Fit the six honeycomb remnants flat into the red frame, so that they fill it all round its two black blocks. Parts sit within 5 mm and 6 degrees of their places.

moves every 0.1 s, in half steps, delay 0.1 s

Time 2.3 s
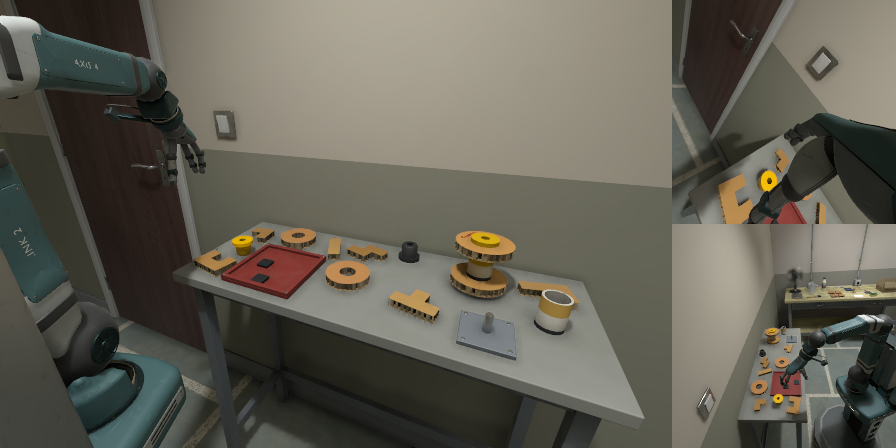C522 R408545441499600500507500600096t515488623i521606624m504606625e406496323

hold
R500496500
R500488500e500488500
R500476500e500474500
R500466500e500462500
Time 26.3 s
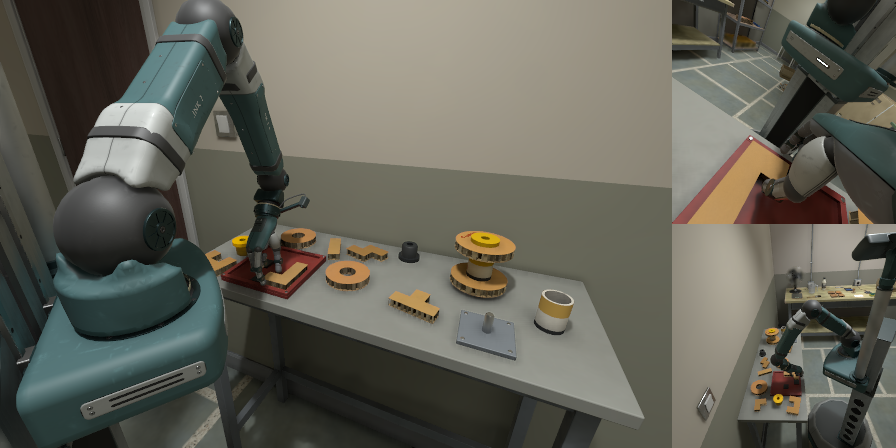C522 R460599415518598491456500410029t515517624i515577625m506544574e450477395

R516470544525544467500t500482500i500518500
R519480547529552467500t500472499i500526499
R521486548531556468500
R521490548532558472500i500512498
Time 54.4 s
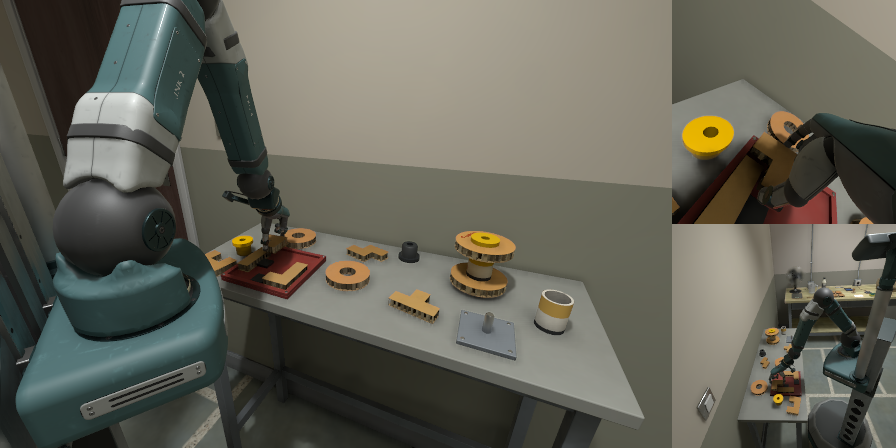C522 R456595451484598507542500591043t515507624i515587625m506543567e448465382

R500506500
R500508500
R500512500500500500500
R500512500
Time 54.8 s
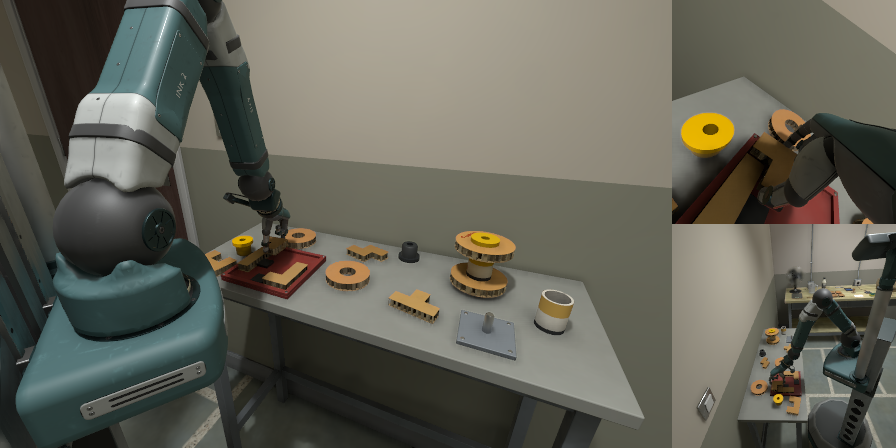C522 R456597451484599506542501591043t515507624i515587625m506543567e448466383

R498510499
R496506498
R496506498
R496506498
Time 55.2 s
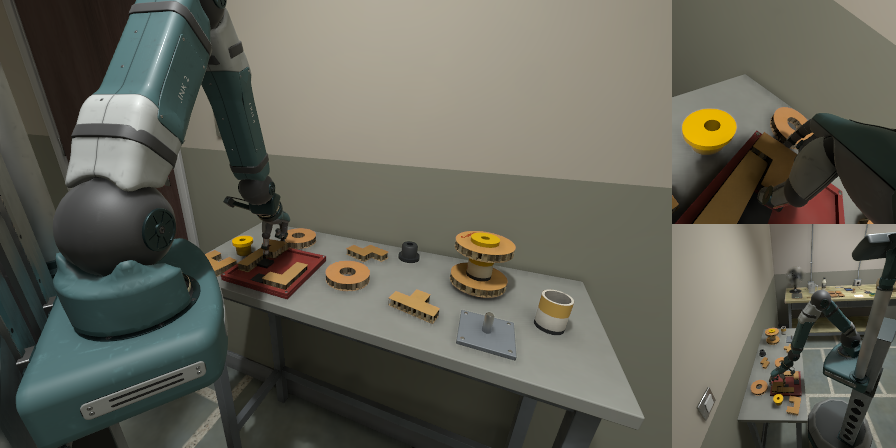C522 R456599451484599506542501591043t515507624i515587625m506543567e449467385

R498508499
R500510500500500500500
R500512500
R500508500
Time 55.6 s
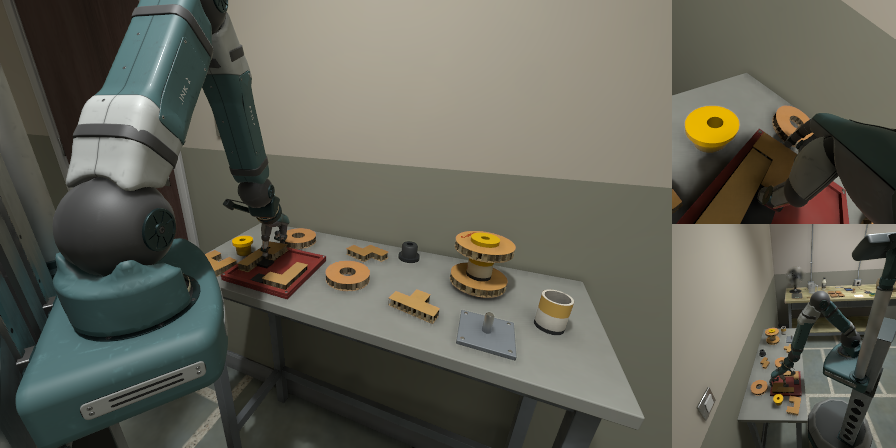C522 R456601451484598506541501591043t515507624i515587625m506543567e449468386

hold
R500500500
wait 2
Rt500503500i501497500
Rt500501500i500500501
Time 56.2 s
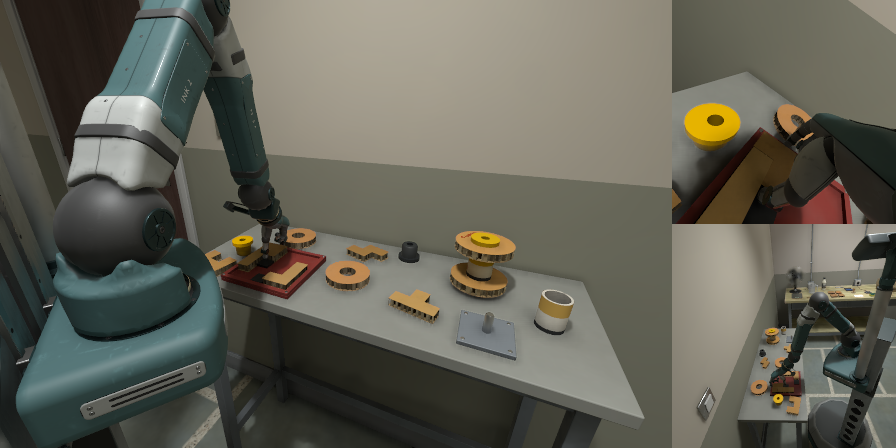C522 R456602451484598506541501591043t515507624i515587625m506543567e449469387

Rt500498500i500502500
Rt500495500i500504500
Rt500492500i500507499m500500502
Rt500494500i500505500m500500504
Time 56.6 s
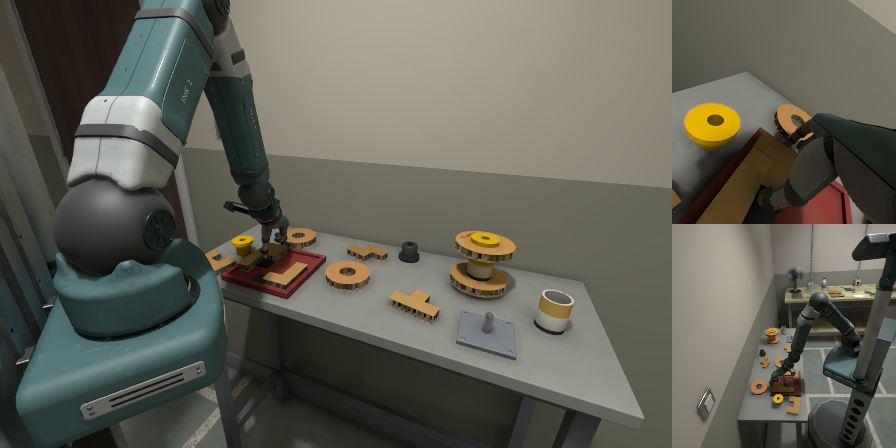C522 R456602451484598506541501591048t515504624i515590625m506543567e449469387

Rt500497500m500500505
Rm500500504
Ri500499500m500500503
hold
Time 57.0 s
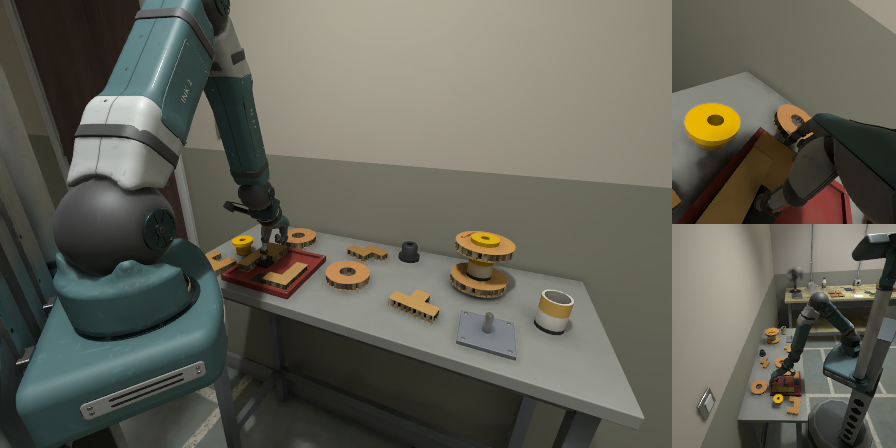C522 R456602451484598506541501591054t515500624i515594625m506543573e449469387

hold
R500498500
R500490500e500490500
R500478500e499478502
R500468500e499468502
R500460500e499460497
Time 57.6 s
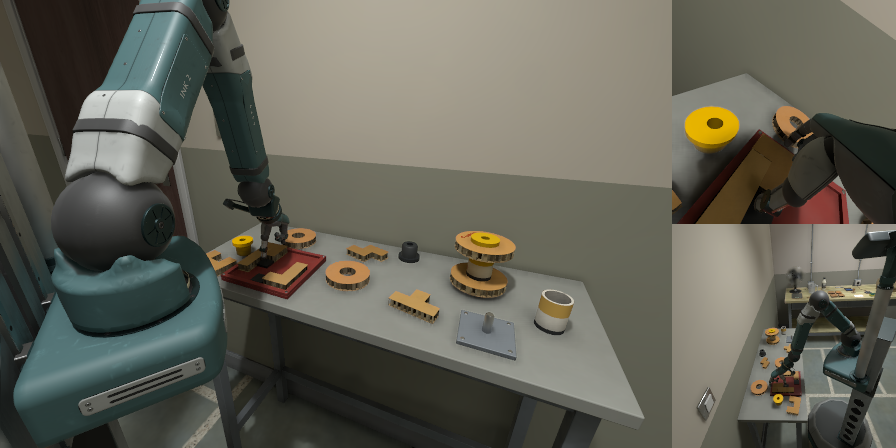C522 R456600451484598506541501591054t515500624i515594625m506543574e449467387

R500450500e497454492
R500450500e499452493
R500456500e499456497
R500460500e500460500
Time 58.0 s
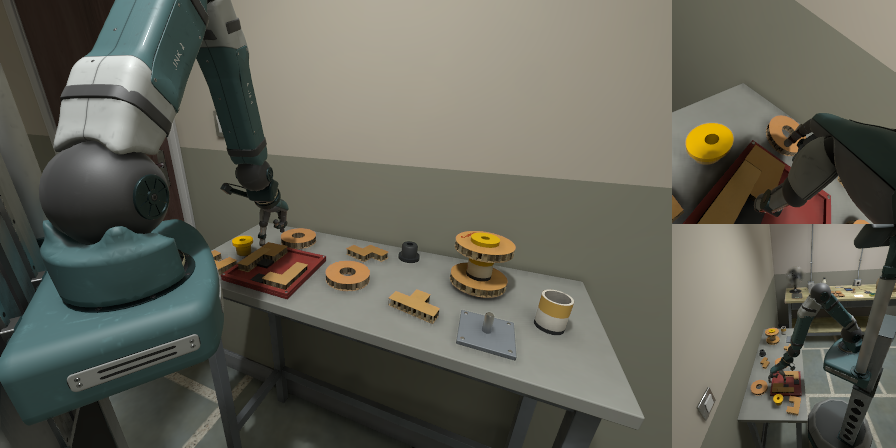C522 R455590451484598506541501591054t515500624i515594625m506543574e449457386

R500462500e499462502
R500460500e500460500
R500462500e499462502
R500460500e500460500
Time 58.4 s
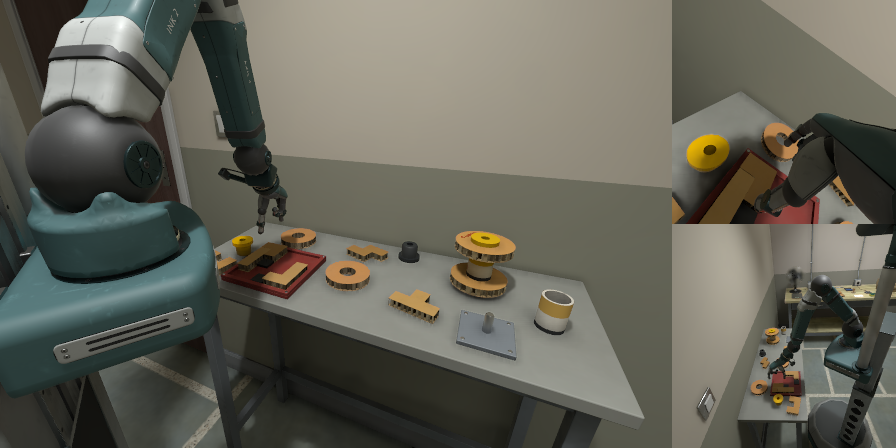C522 R455581451484598506541501591054t515500624i515594625m506543574e449449386

R501460498e500460500
R501458498e500458500
R500458500e499458502
R500460500e499458502
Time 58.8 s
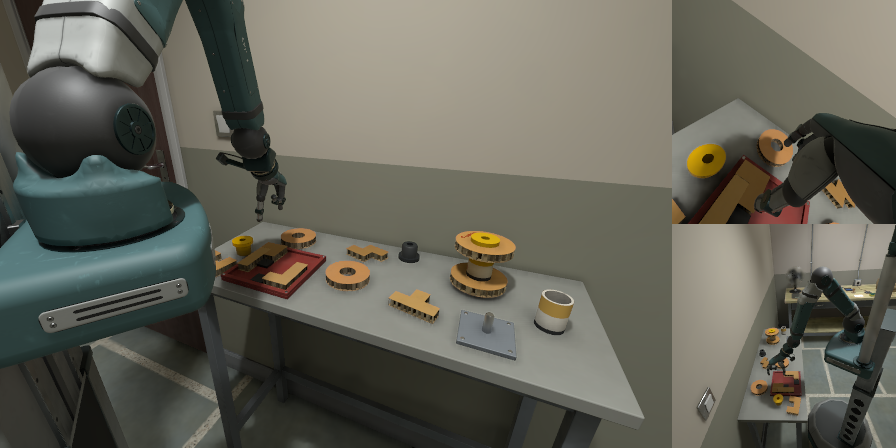C522 R456572451484598506541501591054t515500624i515594625m506543574e449440386

R500460500e499460502
R500460500e500460500
R500458500e500460500
R500458500e500458500
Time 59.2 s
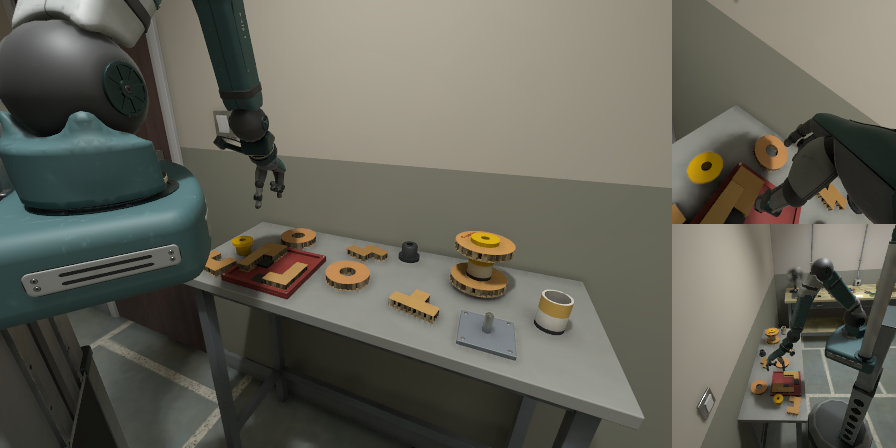C522 R456563451484598506541501591054t515500624i515594625m506543574e449431386

R500458500e500458500
R500462500e501462503
R500470500e502466510
R500482500e502478510
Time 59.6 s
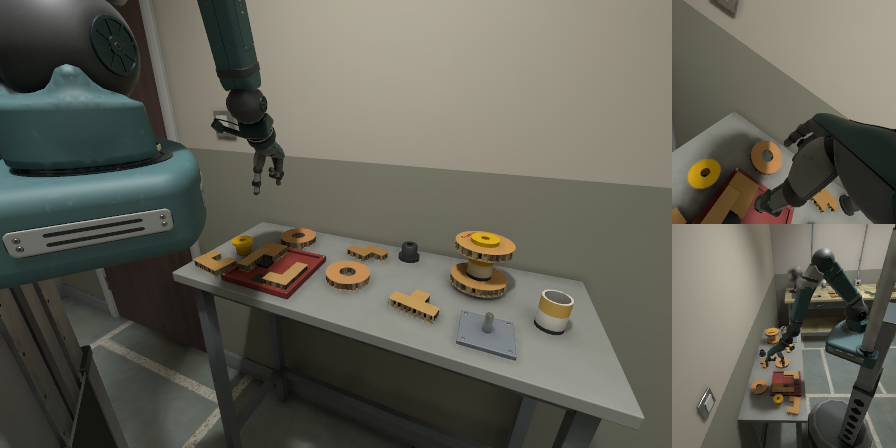C522 R455554451484598506541501591054t515500624i515594625m506543574e449422386

hold
hold
hold
hold
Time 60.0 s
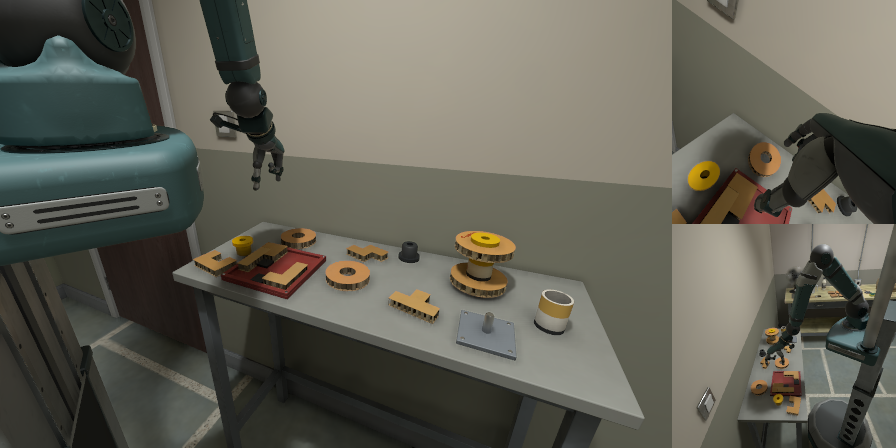C522 R455552451484598506541501591054t515500624i515594625m506543574e449419387

hold
R503514497t500499500i500501500
R511532496503500497500
R532550487509502493500
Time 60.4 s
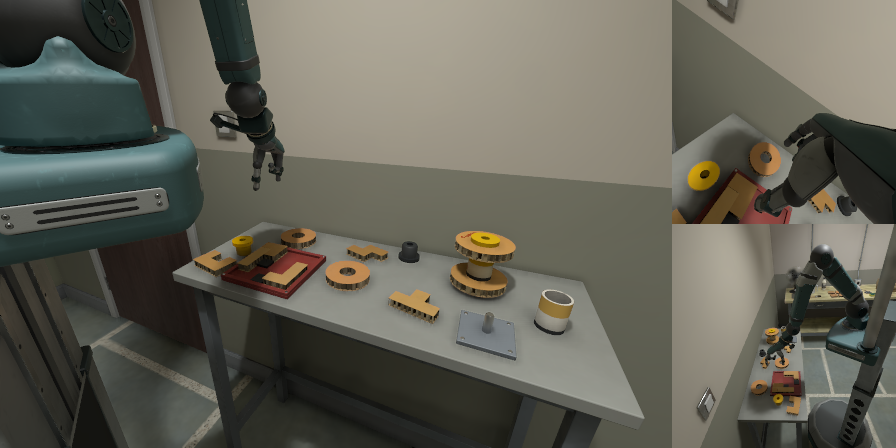C522 R456553451484598506542501591054t515499624i515594625m506543574e449420388

R556562476516504487500
R580560465519506482500
R594552458518508477500
R602542455515510476500
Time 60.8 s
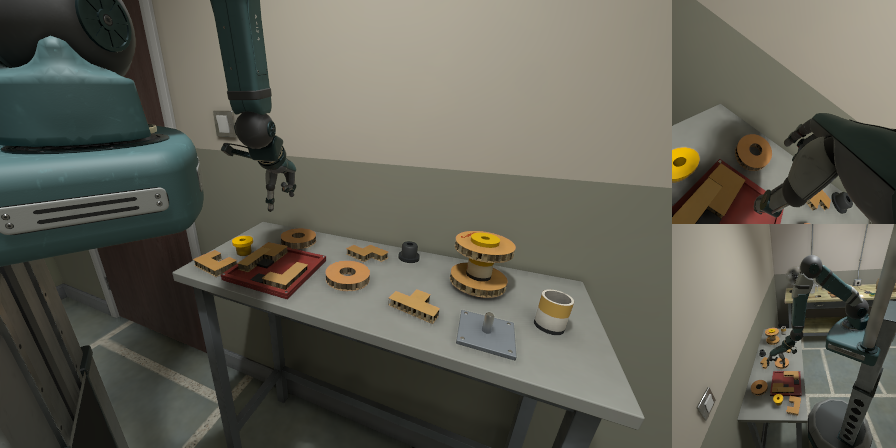C522 R467565447493598516543488589055t515499624i515594625m506543574e457430397

R604536451511512474500
R604532447506512476500
R603530444501514477500
R602528441498514480500
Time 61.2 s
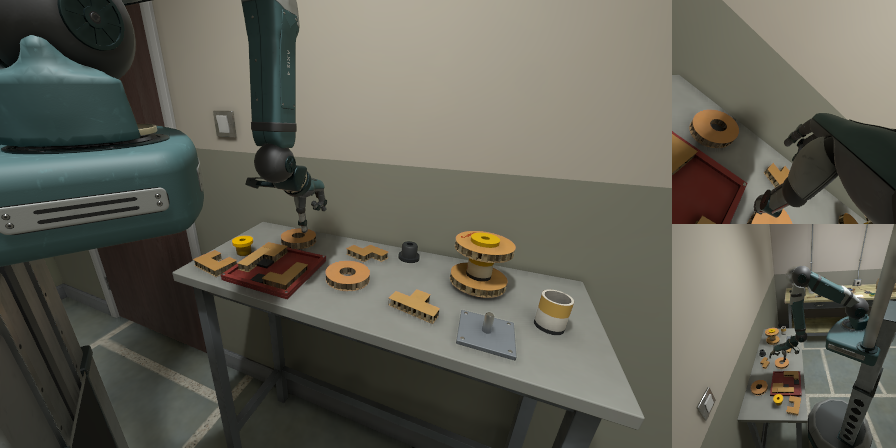C522 R489574437512596524547473584055t515499624i515594625m506543574e473442399

R600526439493514482500
R598526435487514486500
R597526433485514489500
R595528430482514492500
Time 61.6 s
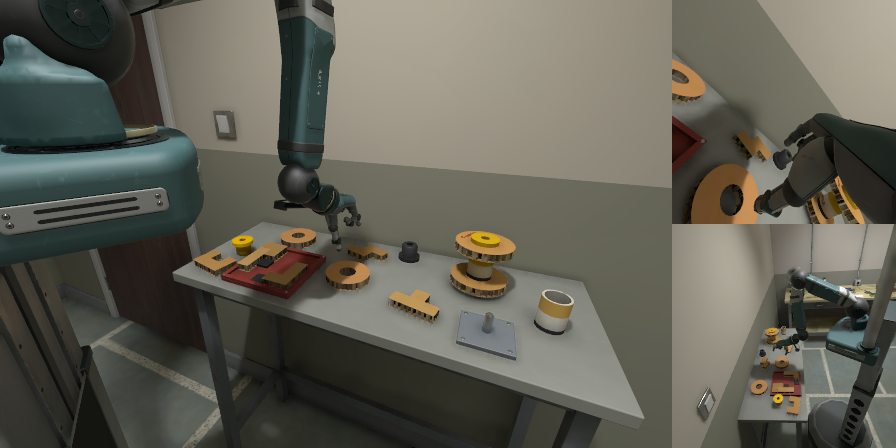C522 R510580424526595518551471581055t515499624i515594625m506543574e488449394

R594528429478512495500
R591532426474510500500
R586536426472508505500
R579542432473506508500
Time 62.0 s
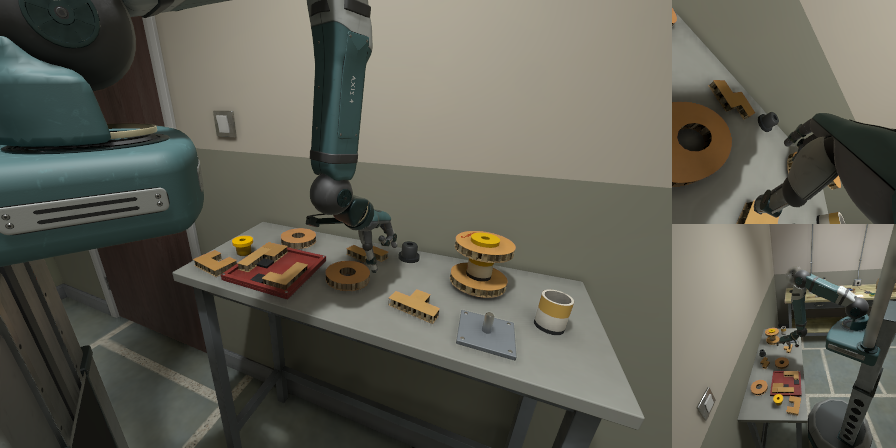C522 R530586409531595500558482580055t515499624i515594625m506543574e500452383

R567546442476504509500
R543544460483502508500
R522534479
R506518492497500501500
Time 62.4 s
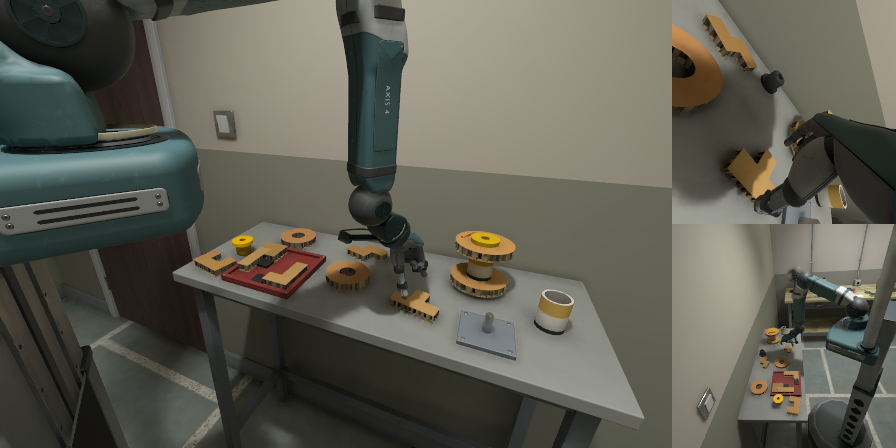C522 R543596396524595482561499579055t515499624i515594625m506543574e507457375

R502506496
hold
hold
R500510500
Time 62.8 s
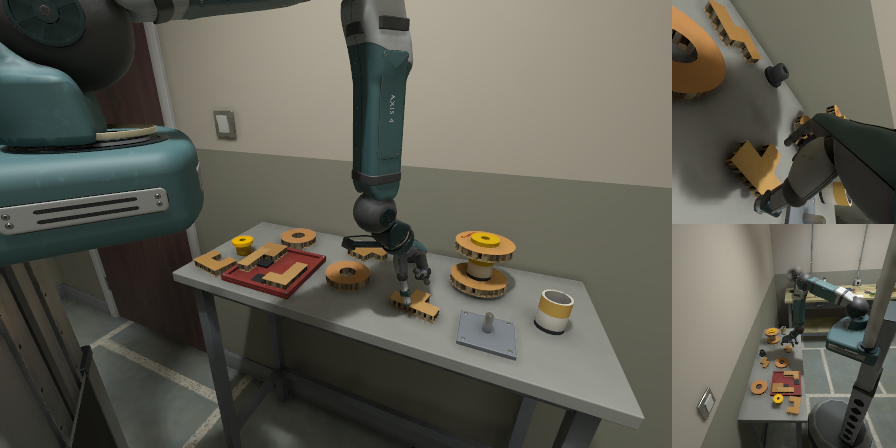C522 R544598395524595481561500579055t515499624i515594625m506543574e508459375

R502522501
R502528501
R500526500t500506500i500494500
R500514500
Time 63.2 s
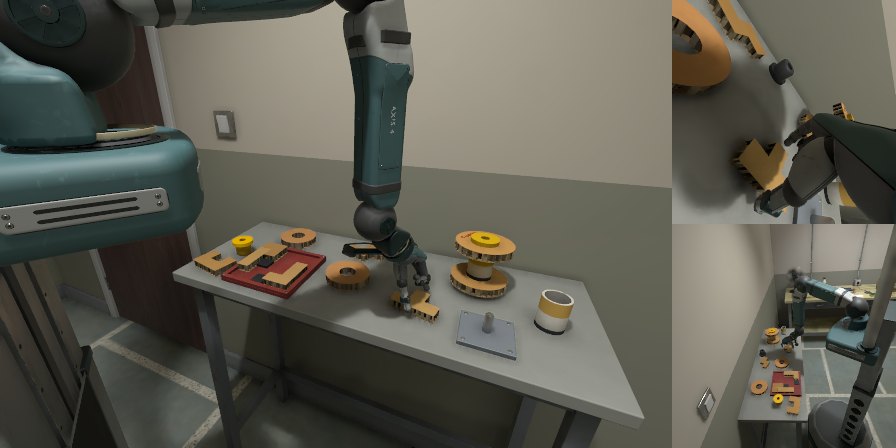C522 R544603395524595481561501579055t515499624i515594625m506543574e509463376

Rt500506500i500494500
R500500500t500506500i500494500
Rt500506500i500494500
Rt500501500i500498500
Rt500505500i500495500m500500499
Rm500500497
Rt500506500i500494500
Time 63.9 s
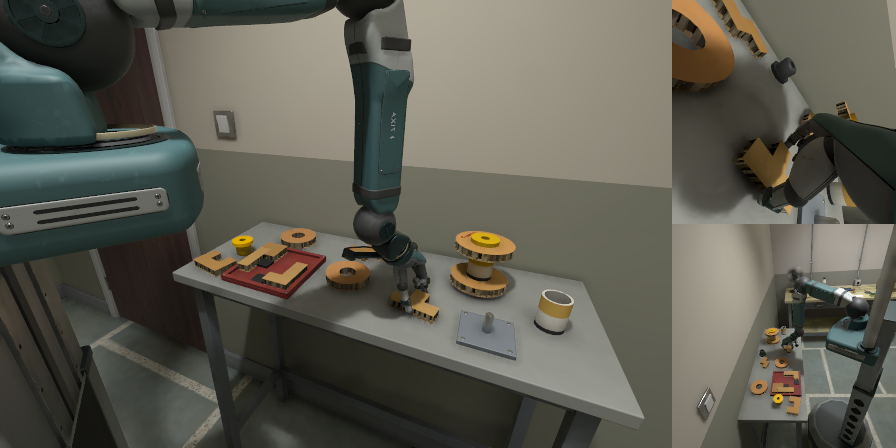C522 R544604395524595481561500579044t515506624i515587625m506543574e510465376

R499500502496492494500i501494500m500500497
R497500501492482488500m500500497
R494502499487474479500m500500497
R494502499484468471500
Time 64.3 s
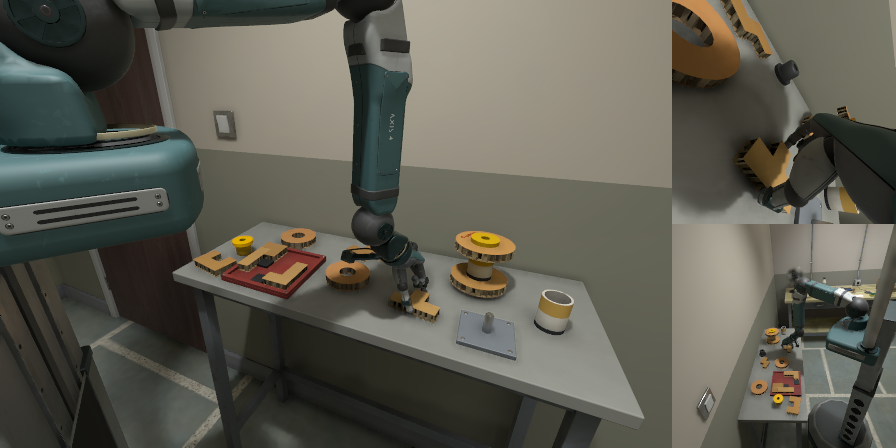C522 R544604395529594480556500583044t515506624i515586625m506543570e510466376

R493504501484466467500
R493504501485468465500
R494504499489476469500
R496502498492484477500
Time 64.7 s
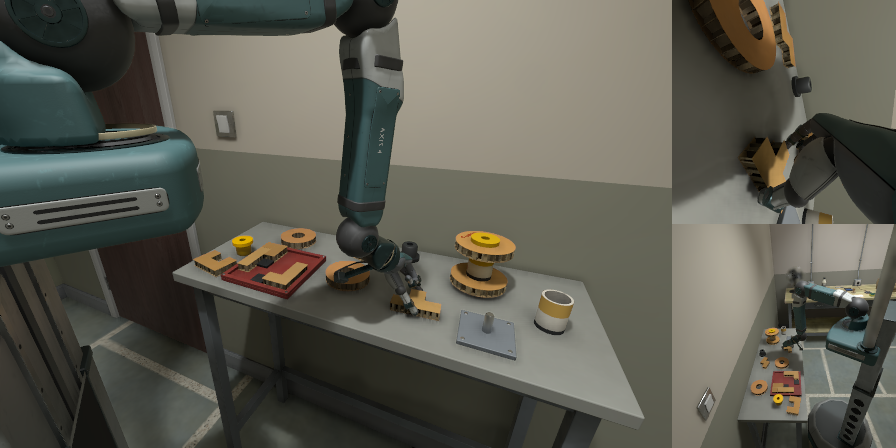C522 R544604396554581480534500594044t515506624i515586625m506543568e510471379

R498502499497492488500
hold
hold
R501500498500500500500
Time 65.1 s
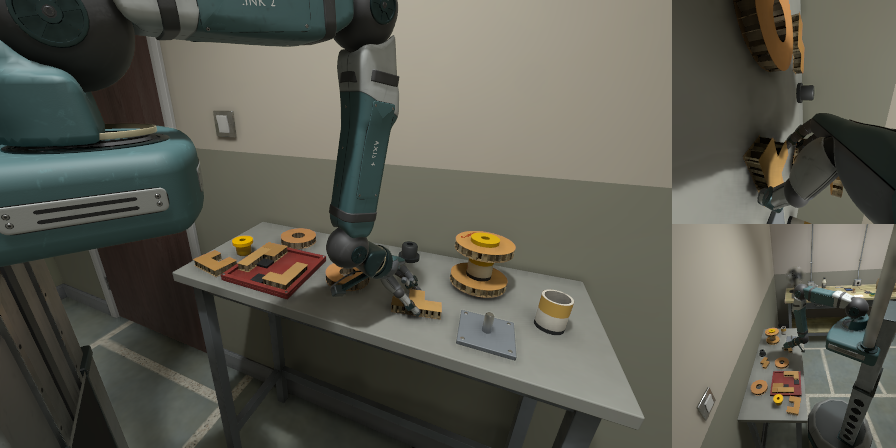C522 R544605395564574482527500596044t515506624i515586625m506543568e510475380

Rt501504500i500496500
Rt500501500i500499500
Rt500499500i500501500
Rt500497500i500503500
Rt500495500i500505500
Rt500492500i500509500m500500503
Rt500495500i500507500m500500504
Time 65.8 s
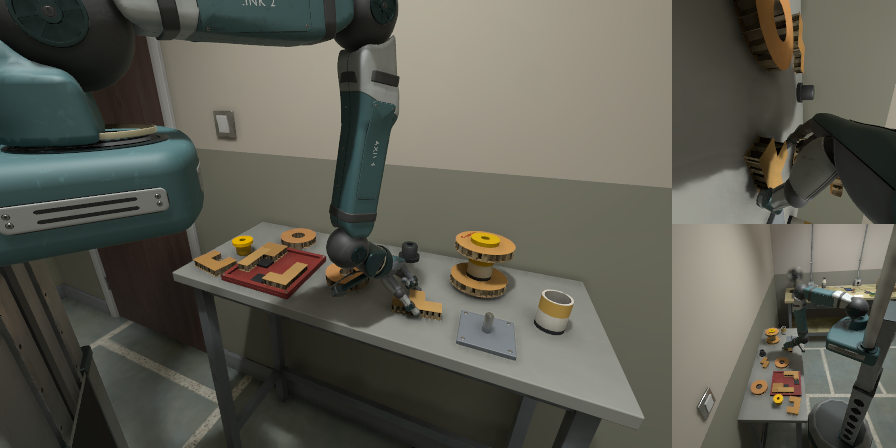C522 R544605395564574482527500596048t515503624i515589625m506543568e510475379

Ri500503500m500500505
R500498500
R500486500
R500472500506504502500m500500501
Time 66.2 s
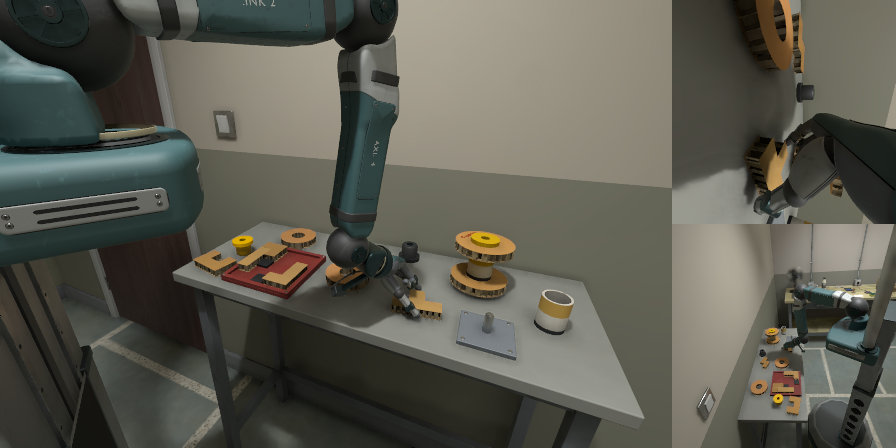C522 R544604395564574482527500596056t515498624i515595625m506543573e510474379

R502472501522520514500
R506480502537536525500
R508486501546544529500
R507490499548546530500t500507500i500493500
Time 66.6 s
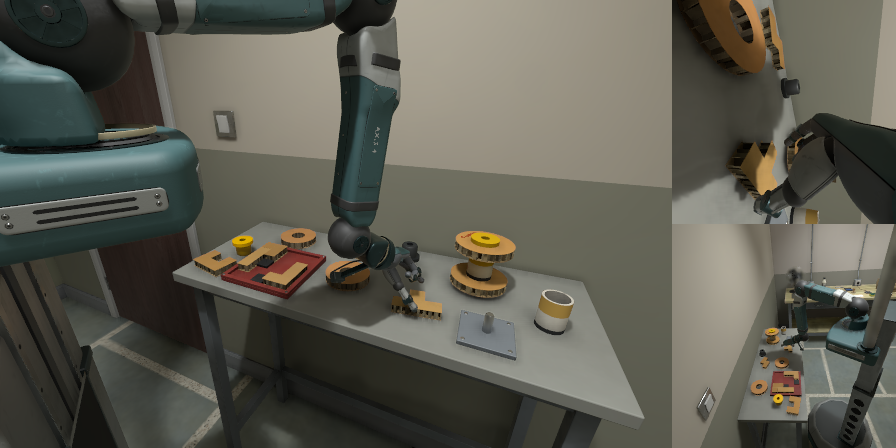C522 R544600396555582485541489590056t515498624i515595625m506543574e509469378

R507492499551548528500t500513500i500487500
R507494499551548528500t500513500i500487500
R505496498551546528500t500508500i500494500
R505496498551546528500t500504500i500495500m500500499
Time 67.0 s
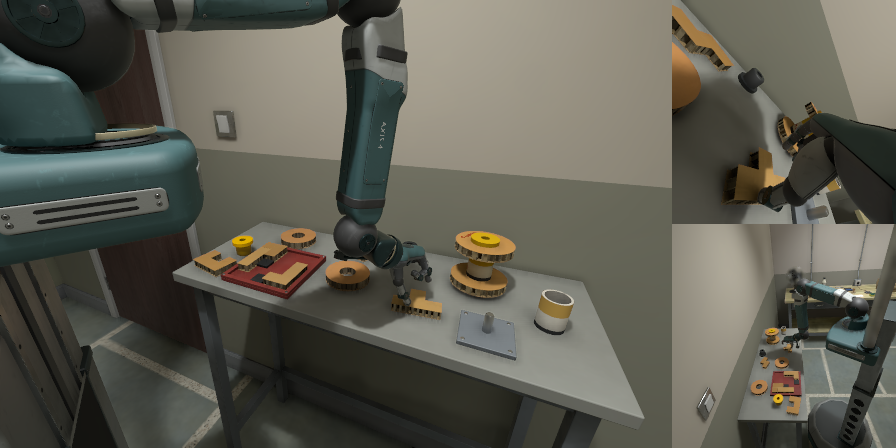C522 R544598396533594503573473562040t515509624i515584625m506543574e511468375

R503498497551546528500t500503500i500496500m500500501
R503500497552546527500t500503500
R503502497552546527500t500500501i500499500m500500501
R503502497552546527500t500504500i500495500m500500498
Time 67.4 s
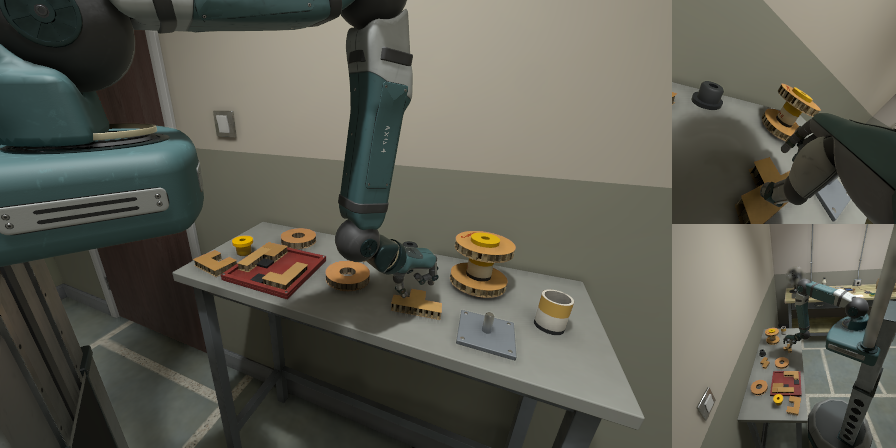C522 R545598397519593531594474522033t515513624i515579625m506543574e512469373

R502504496552544527500t500502500i500499500m500501500
R502504496551542524500t500504500i500497500m500500499
R501506498540532519500t500501500i500502500m500500501
R501504498526520511500
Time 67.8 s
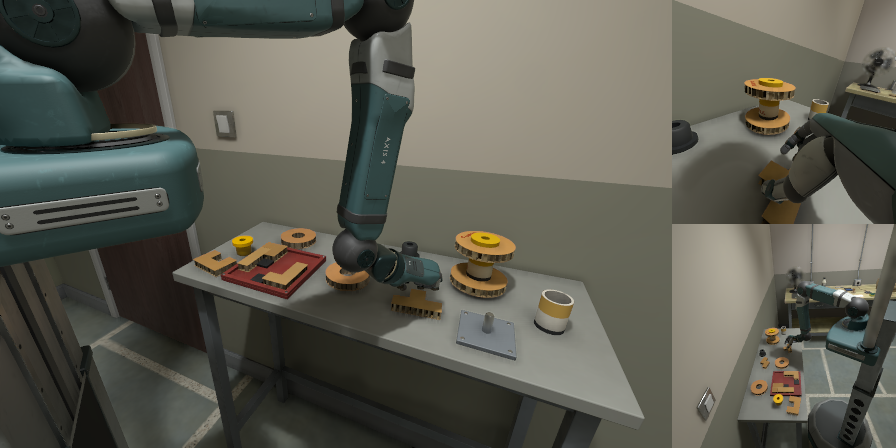C522 R545598398517579559598492483029t515516624i515576625m506544574e514473372

R501502498513510506500t500499500
hold
hold
R500512500505504498500
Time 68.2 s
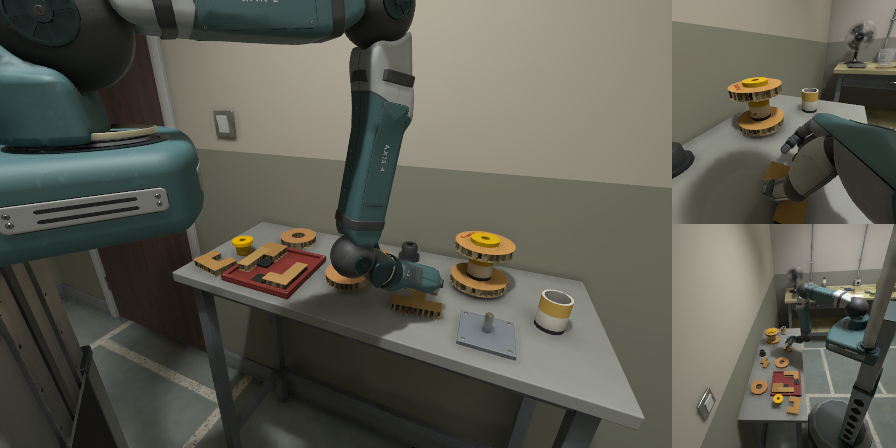C522 R545598398519572567596500473029t515516625i515578625m506543574e514475372

R500524500512506497500
R500530500512506497500
R502530501508504497500t500505500i500495500
R501520498
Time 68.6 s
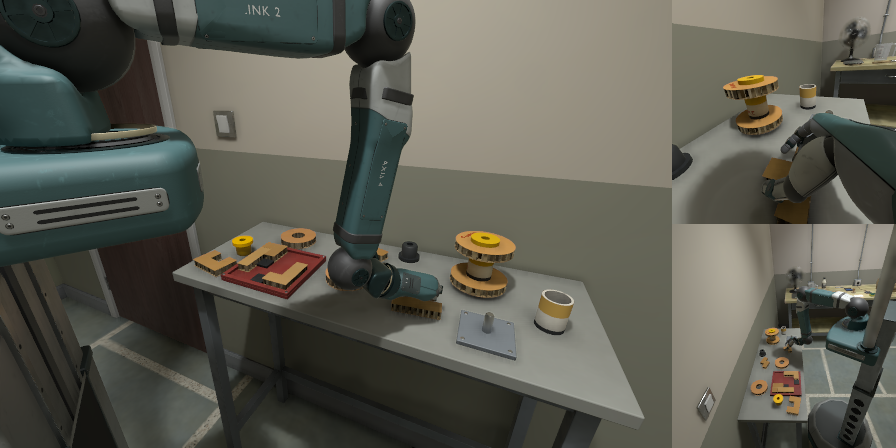C522 R545602398522568570595500470030t515516625i515578625m506543574e514482372

Rt500505500
Rt500505500i500496500
R500500500t500505500i500496500
Rt500504500i500496500
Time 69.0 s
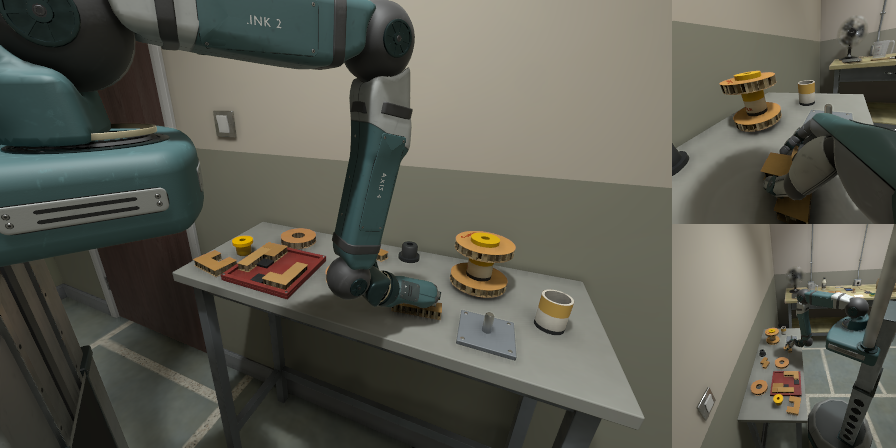C522 R545605398523566571595500469022t515521625i515573625m506543574e515485372

Rt500505500i500496500
Rt500502499i500498499
Rt500504499i500496499m500500497
R502500501493496501500
R503498503483492504500t500505499i500495500m500500497
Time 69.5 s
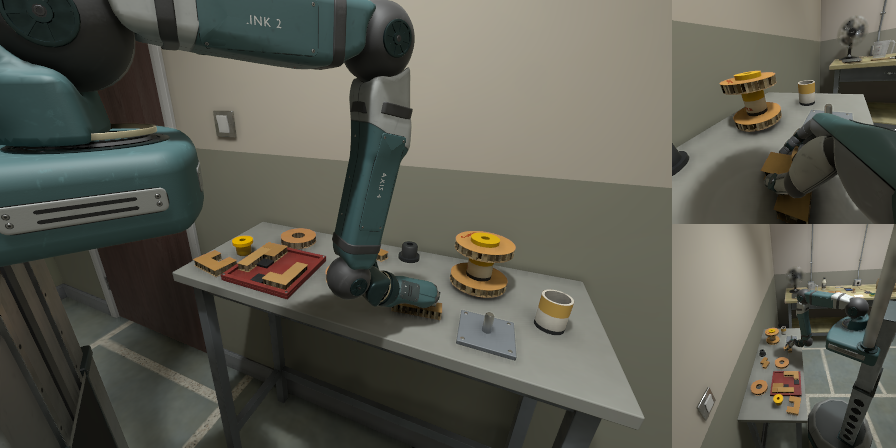C522 R545605398523566571595500469018t515524624i515570625m506543574e515485372

R503496503473484508500m500500497
R503496503466478509500m500500497
R504494506462474508500m500500497
R504494506463470506500
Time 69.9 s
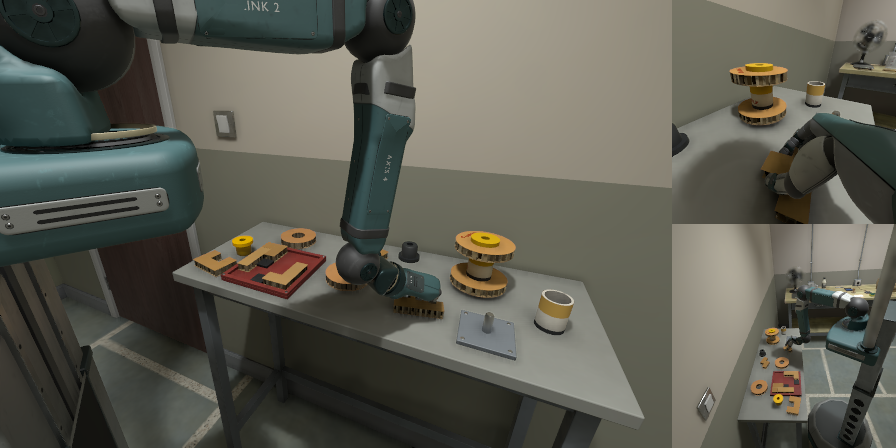C522 R545605398513579560598500479017t515525624i515570626m506543569e514477372

R504496506463468504500
R504498506464466502500
R502498505468466499500
R502498505468464497500
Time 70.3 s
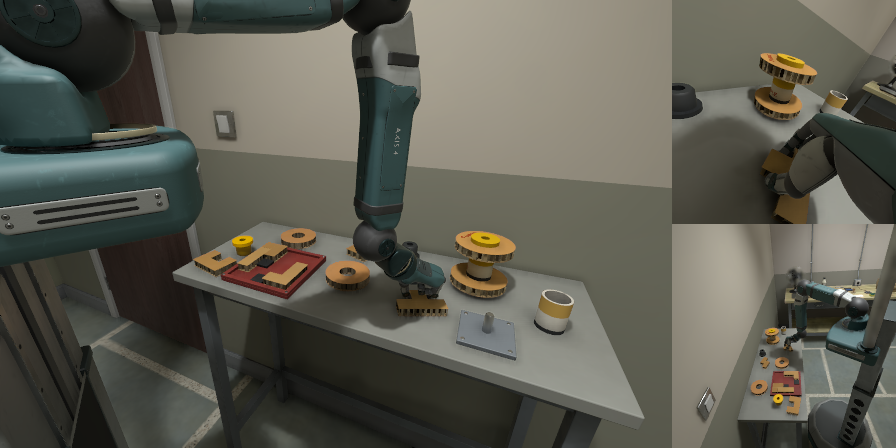C522 R546605399499593537600500503017t515525624i515570626m506543568e513469373

R501498507469462495500
R499498506473462493500
R498500506473462491500
R499500506474462489500
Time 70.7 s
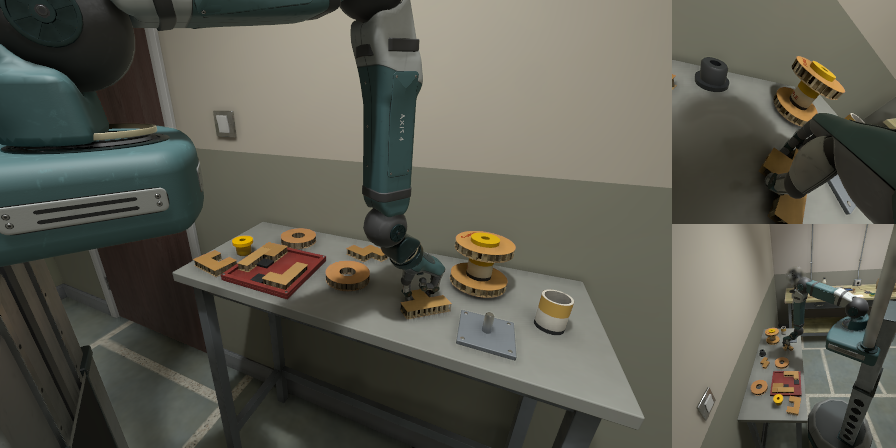C522 R546605399496599514595500530017t515525624i515570626m506543568e511466374

R499500506475462487500
R498500506477462488500
R497500503482470490500
R497498503489480491500
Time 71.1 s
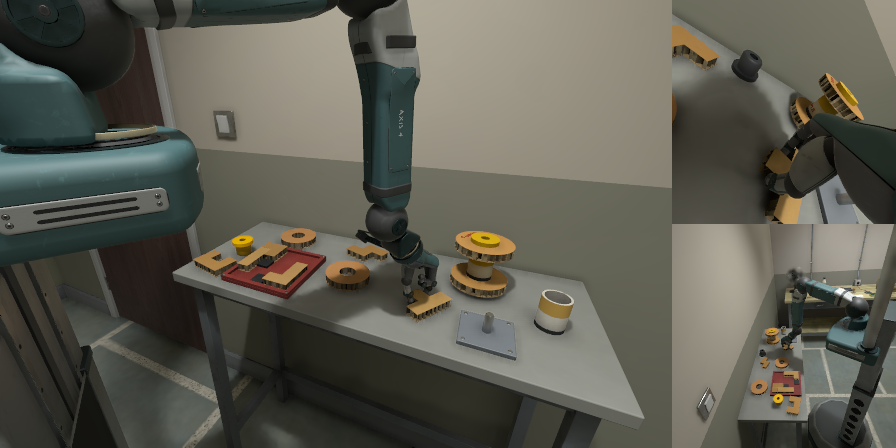C522 R546605399503600495583500556017t515525624i515570626m506543568e510465375

R497486501493488495500
R497470501499496497500
R487456505504500495500
R468450514511498490500
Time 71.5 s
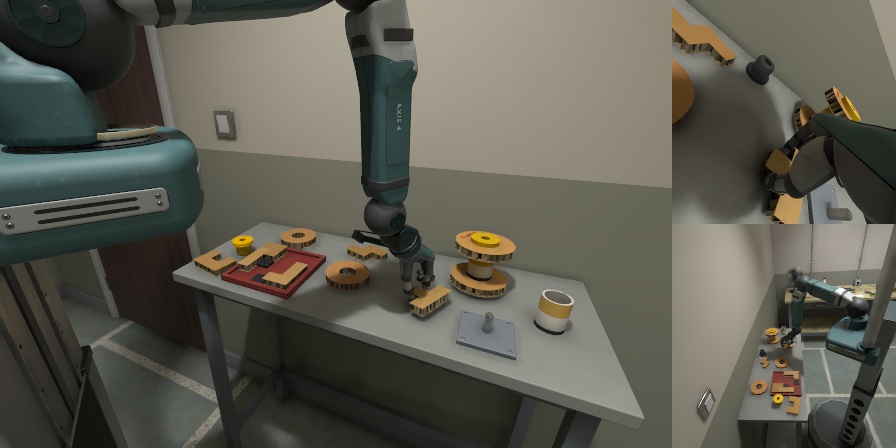C522 R545602399508599490577500564017t515525624i515570626m506543568e509462376

R435458529521494483500
R408468541527492479500
R395478546529488482500
R391486551528484486500
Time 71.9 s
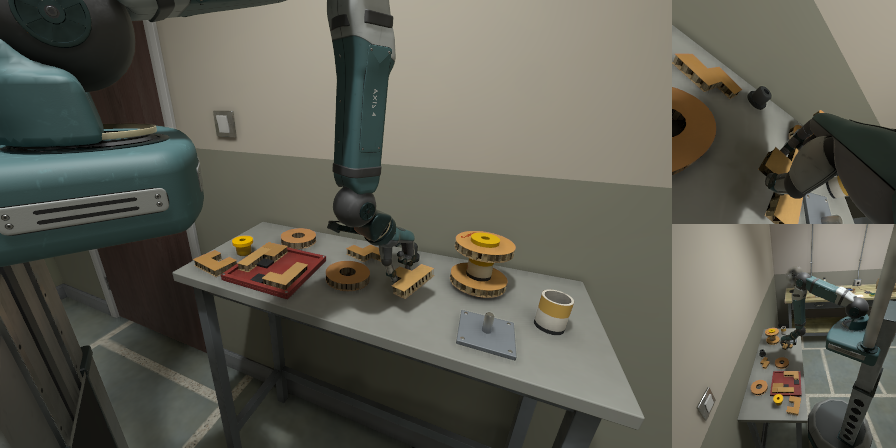C522 R534592405520598504573483566017t515525624i515570626m506543568e504457381

R391492551523482492500
R388494552517480501500
R388496552512480507500
R390498548508478512500
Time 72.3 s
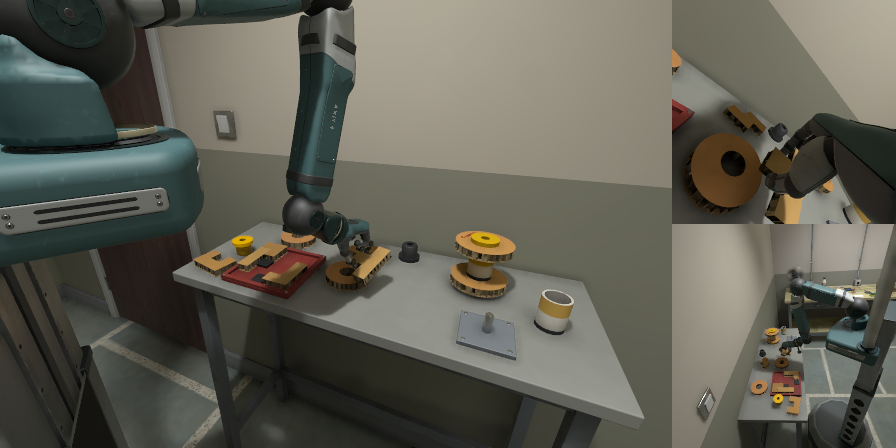C522 R511590417524594523563467570017t515525624i515570626m506543568e495462394

R389500546500478515500
R387502545494476519500
R388504543487478520500
R388506539482478523500
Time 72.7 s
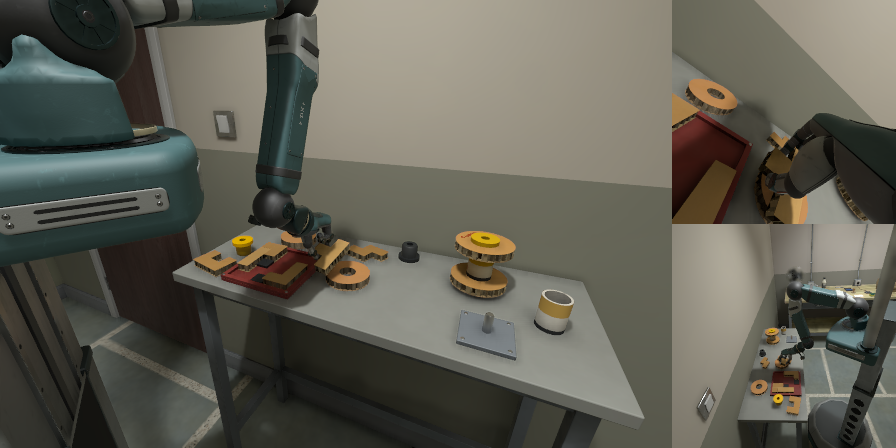C522 R487590427510596526554473580017t515525624i515570626m506543568e480461404

R394512533476480520500
R407516528475482518500
R435520520481488514500
R463520510488494508500
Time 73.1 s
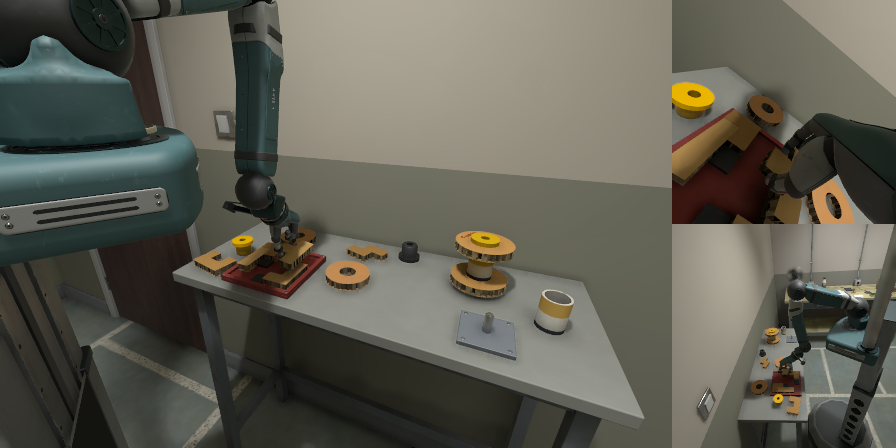C522 R465592433493599511544494590017t515525624i515570626m506543568e463455410

R483514504
hold
hold
hold
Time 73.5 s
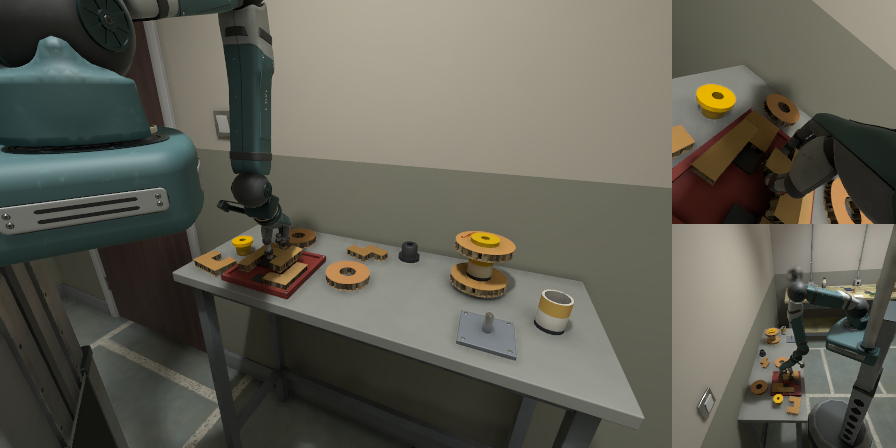C522 R460595434489599505542500591017t515525624i515570626m506543568e460456411

R500500504
R501502507500498500500
R499504506
R499504502
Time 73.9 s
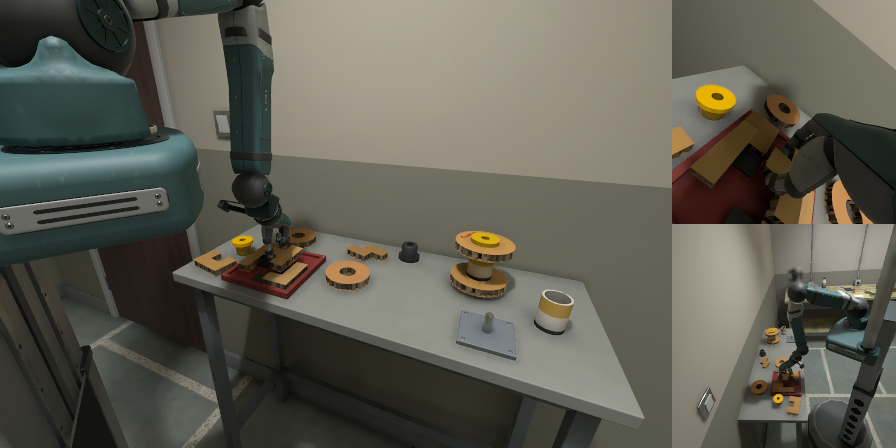C522 R460596435489599505541500591017t515525624i515570626m506543568e459456411

R501506498
R501512498
R501518498
R501520498
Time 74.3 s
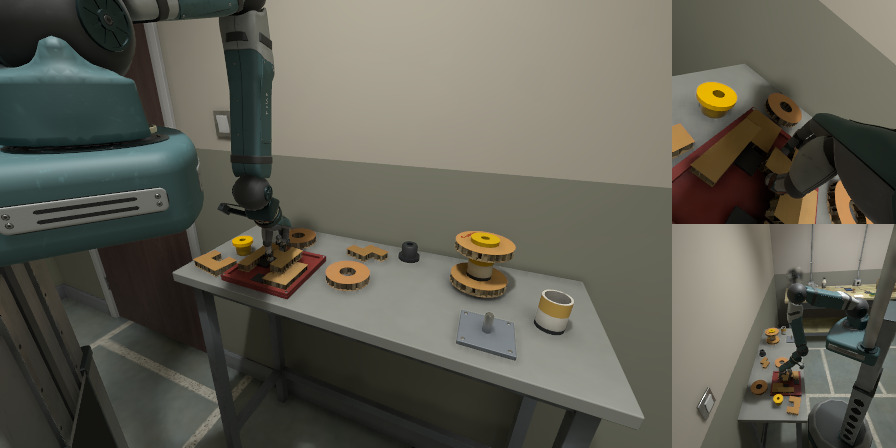C522 R460598435489599505541500591017t515525624i515570626m506543568e459457412

R502518496
R501512494500500500500
R501510494
R501510498
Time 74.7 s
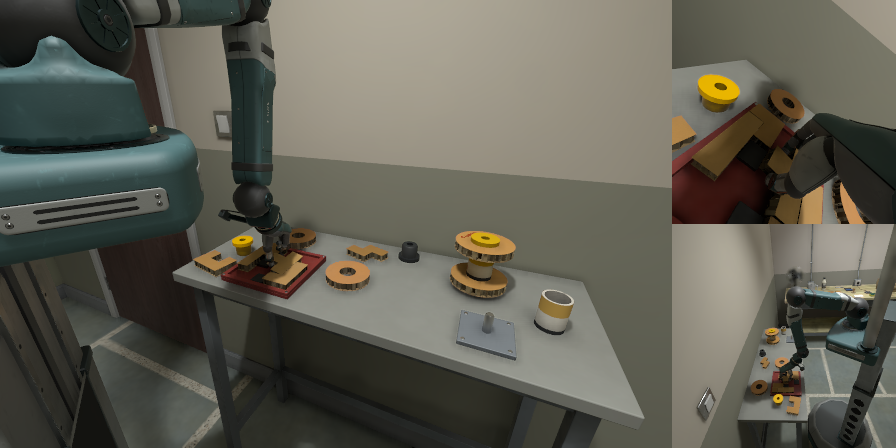C522 R460601434489599505541500591017t515525624i515570626m506543568e460461413

R500508500
R500504500
R497502501
R497502501
